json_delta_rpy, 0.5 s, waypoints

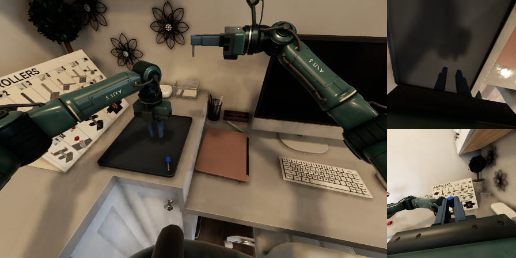R 588 -75 350, 27 96 -3, 96 -27 -1, 14. L 547 69 68, -5 2 -100, -30 -95 0, 21. Base. Head -7 40. Camera 114 -10 440, 76 -9 -64, -12 -99 0

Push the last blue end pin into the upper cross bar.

{"right": {"position": {"x": 0.0, "y": -0.1, "z": 0.0}, "grip": 0.00}, "left": {"position": {"x": -65.8, "y": -32.9, "z": -0.7}, "rotation": {"roll": 4.0, "pitch": 12.4, "yaw": 21.1}}}
